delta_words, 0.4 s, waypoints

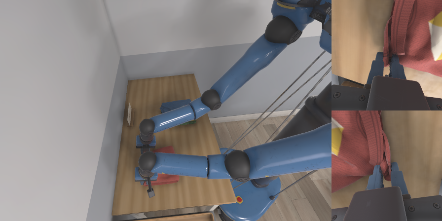R -166 779 385, -22 98 -2, -97 -22 -9, 19. L -151 779 227, -22 97 -2, 97 22 9, 15. Base. Camera 815, -5 76 65, 100 6 0

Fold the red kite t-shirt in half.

R left 4 tipleft 1 open 3 L left 4 near 1 tipaway 0 open 6 B500500500
